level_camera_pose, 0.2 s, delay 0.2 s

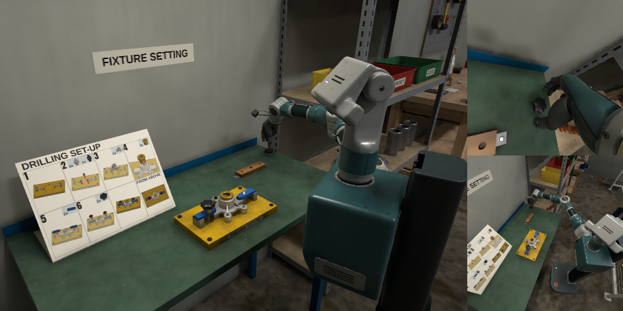R 161 598 1463, -1 100 -2, -17 1 99, 60, tips 15 9 125, 24 84 125, 6 84 125, -10 40 66, -22 39 60. Base. Camera 678, 0 42 91, 100 0 0
R540649616499600498483501599060t500500500i500500500m500500500r500500500l500500500 B500500500

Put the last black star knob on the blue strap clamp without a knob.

R542655621499600499484501599059t499500500r500499499
